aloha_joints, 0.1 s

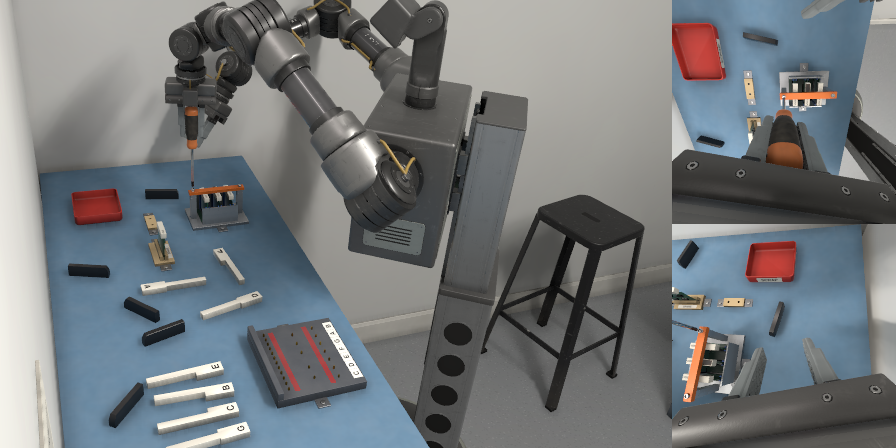R joints 116 38 -126 98 -32 11 -76, 639 -199 144, 36 46 -81, 78 -62 0, 48. L joints 132 -17 -134 66 -49 58 -69, 567 -41 239, 0 0 -100, -93 -37 0, 29. Torso joints 689. Base. Camera -78 1337 892, 17 -85 -50, -96 -25 9
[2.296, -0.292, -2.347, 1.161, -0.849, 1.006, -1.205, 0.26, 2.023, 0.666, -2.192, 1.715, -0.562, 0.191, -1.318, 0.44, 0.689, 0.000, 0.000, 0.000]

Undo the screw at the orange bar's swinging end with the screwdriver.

[2.303, -0.293, -2.360, 1.171, -0.816, 1.011, -1.739, 0.00, 2.022, 0.665, -2.192, 1.714, -0.562, 0.190, -1.319, 0.44, 0.690, 0.000, 0.000, 0.000]
